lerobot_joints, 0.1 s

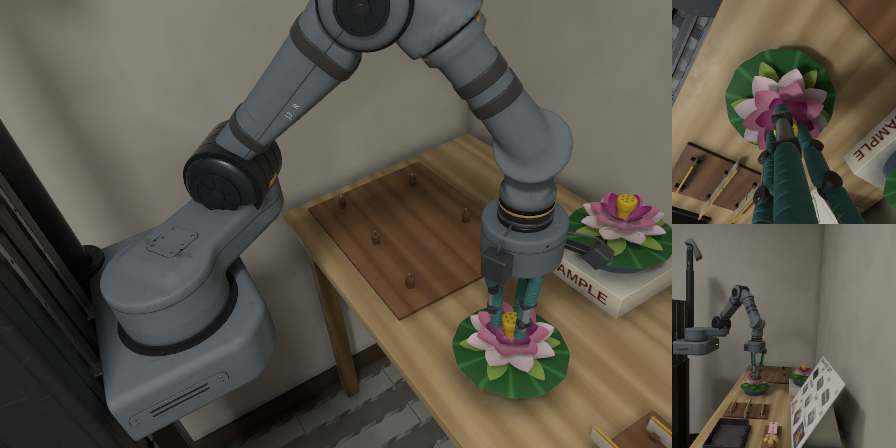R joints -31 72 39 107 -10 41 140, 471 -155 104, 0 1 -100, 20 98 1, 27. Torso joints 751. Base. Camera 107 -494 699, 27 73 -62, 88 -45 -15
{"j1.pos": -31.4, "j2.pos": 72.1, "j3.pos": 38.6, "j4.pos": 106.9, "j5.pos": -10.1, "j6.pos": 40.6, "j7.pos": 139.9, "grip.pos": 21, "t1.pos": 751.1, "forward.pos": 0.0, "left.pos": 0.0, "turn_left.pos": 0.0}

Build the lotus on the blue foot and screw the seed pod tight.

{"j1.pos": -31.5, "j2.pos": 72.0, "j3.pos": 39.3, "j4.pos": 106.5, "j5.pos": -10.0, "j6.pos": 40.1, "j7.pos": 141.2, "grip.pos": 0, "t1.pos": 750.8, "forward.pos": 0.0, "left.pos": 0.0, "turn_left.pos": 0.0}
